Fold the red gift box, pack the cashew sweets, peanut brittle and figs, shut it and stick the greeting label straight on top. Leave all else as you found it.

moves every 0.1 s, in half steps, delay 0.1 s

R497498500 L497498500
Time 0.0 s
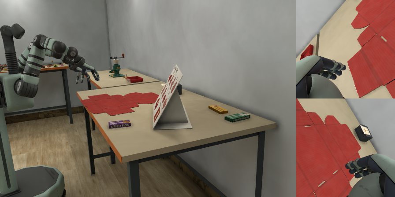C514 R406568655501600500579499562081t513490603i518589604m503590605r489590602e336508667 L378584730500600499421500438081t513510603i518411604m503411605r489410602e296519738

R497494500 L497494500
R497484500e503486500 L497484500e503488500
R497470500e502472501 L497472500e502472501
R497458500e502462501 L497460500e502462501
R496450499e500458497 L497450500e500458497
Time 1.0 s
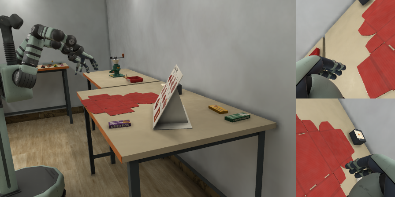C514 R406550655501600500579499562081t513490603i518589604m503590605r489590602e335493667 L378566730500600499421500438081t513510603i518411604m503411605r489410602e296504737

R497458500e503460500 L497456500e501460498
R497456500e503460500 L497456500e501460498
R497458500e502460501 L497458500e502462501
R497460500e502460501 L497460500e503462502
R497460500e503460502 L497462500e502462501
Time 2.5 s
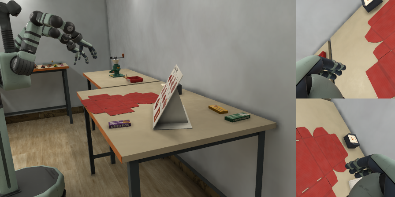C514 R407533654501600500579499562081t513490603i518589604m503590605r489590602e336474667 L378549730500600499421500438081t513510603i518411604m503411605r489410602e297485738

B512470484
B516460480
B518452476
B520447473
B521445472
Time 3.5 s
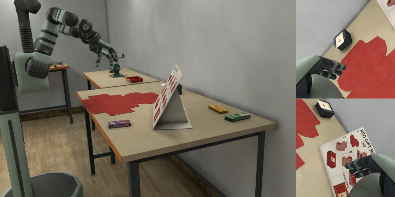C514 R445534600500600500588499547081t513490603i518589604m503590605r489590602e375474627 L430550679500600500412500453081t513510603i518411604m503411605r489410602e348485703

B509478488
B505489494
hold
hold
hold
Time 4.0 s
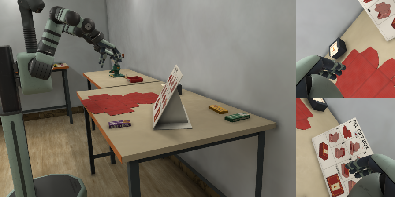C514 R449533591501600500590499544081t513490603i518589604m503590605r489590602e382474618 L437549671500600499410500456081t513510603i518411604m503411605r489410602e358484695

hold
hold
hold
hold
hold
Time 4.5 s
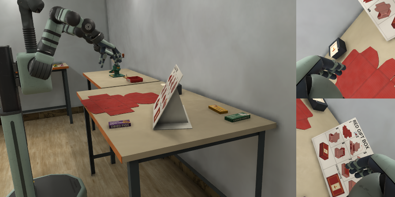C514 R449534590500600500590499544081t513490603i518589604m503590605r489590602e382474617 L437550670500600500410500456081t513510603i518411604m503411605r489410602e358485694

R496498502 L496498502
Li499500500m500507500r500502500
Li497500500m500525495r500521501
R497498500 Li496500500m501545478r501546487
Li496500500m502543461r502550465
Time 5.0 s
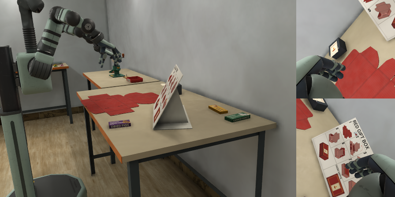C514 R449534590501600500590499544081t513490603i518589604m503590605r489590602e383474617 L437549670500600499410500456078t513510603i516411604m504428603r489423603e358485694

Li498500500m500526464r502533455
Lm501509479
Lm501502492
Lr500500495
hold
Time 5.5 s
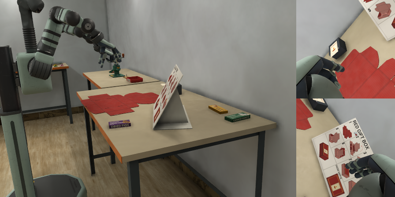C514 R449534591501600500590499544081t513490603i518589604m503590605r489590602e382474617 L437549671500600499410500456061t513511603i513411604m505464563r492466556e358485694

Ri499500500m500493500r500498500
Ri497500500m500474495r500479500
Ri496500500m501455478r501454487
Ri496500500m502457461r502450465
Rm501474464r502467455
Rr501490469
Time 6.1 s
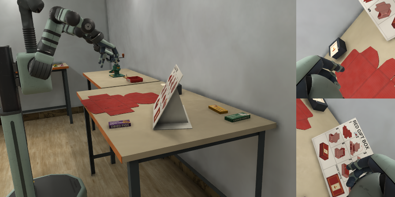C514 R449534591501600500590499544065t513490603i514589604m504545585r490545589e382474617 L437549671500600499410500456061t513511603i513411604m505464562r492466556e358485694

Rr501499486
Rm500500497r500500495
hold
R499502502
R500514503500498503500
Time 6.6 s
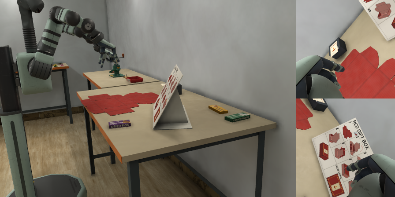C514 R449534591501600500590499544060t513489603i513588604m505537562r492534556e382474617 L437549671500600499410500456061t513511603i513411604m505464562r492466556e358485694

R502528504501494506500e516504489
R505542506500490507500e517504483
R506556509500488510500e524506481
R505570514499486512500e531508478
R504582518499482514500e536512475
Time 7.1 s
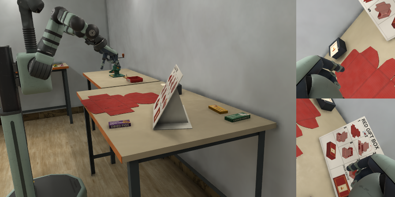C514 R451543592495600500586504550060t513489603i513588604m505537562r491534555e387475614 L437549671500600499410500456061t513511603i513411604m505464562r492466556e358485694

R499590524501480516500e541516468
R492598531501476516500e542520464
R483602540503472517500e543522462
R476604549505470516500e545526459
R467604558507466515500e548532456
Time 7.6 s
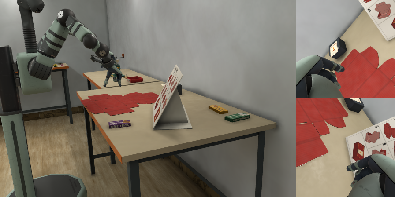C514 R450569599480598498572516567060t513489603i513588604m505537562r491534555e397479605 L437549671500600499410500456061t513511603i513411604m505464562r492466556e358485695

R458596564508464513500e543534455
R451586570510462510500e543538452
R444574576514460508500e540542450
R442560579515458506500e537544450
R441546580518458503500e534548448
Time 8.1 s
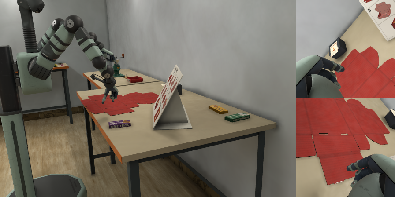C514 R439595617469595498542516589060t513489603i513588604m505537562r491534555e409488593 L437549671500600499410500456061t513511603i513411604m505464562r492466556e358485695

R443530580521458498500e529548447
R447516575522460494500e524548448
R453502567522462491500e518548449
R461492556521464488500e512548447
R470484545520466487500e508548446
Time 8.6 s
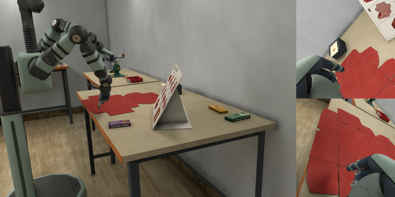C514 R424603638471596503505498600060t513489603i513588604m505537562r491534555e416501579 L437549671500600499410500456061t513511603i513411604m505464562r492466556e358485695

R480478530516468485500e504548448
R490474517515470483500e498546449
R496474505512474484500e494544451
R502474494511478486500e490540453
R506474485508480486500e488536456
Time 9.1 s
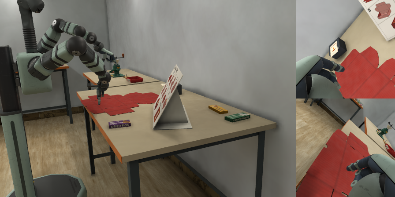C514 R420598645483598511474485595060t513489603i513588604m505537562r491534555e416513564 L437549671500600499410500456061t513511603i513411604m505464562r492466556e358485695

R507476480506484489500e487534463
R507480478504488491500e487528468
R505482479503490492500e489524477
R505484484504492495500e491518481
R501490488502496497500e494512488
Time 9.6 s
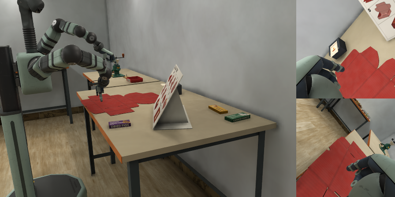C514 R423592640491599515459483590060t513489603i513588604m505537562r491534555e412522554 L437549671500600499410500456061t513511603i513411604m505464562r492466556e358485695

R500494493500498497500e498508496
hold
hold
R497498500
hold
R497500500t500502501i500497501 L490504507500504500500t500498501i499502501
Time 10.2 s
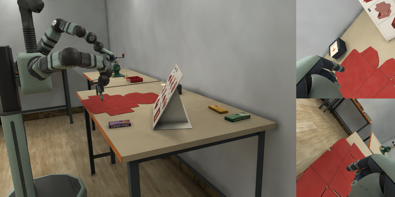C514 R424591638493599515457483589060t513489603i513588604m505537562r491534555e411524552 L437549671500600499410500456061t513511603i513411604m505464562r492466556e358485695

R496506502t500506501i500494501 L473518527500520497500t500494501i499505501
R496514502t500508501i500491497 L457532545498532496500t500492500i500508499
R495516504t500510496i500490492 L446540552498536496500t500490496i500510494
R496518502t500509494i500492489 L445542551498538496500t500490494i500510490
R496518499i500494488 L447540548498538496500i500509488
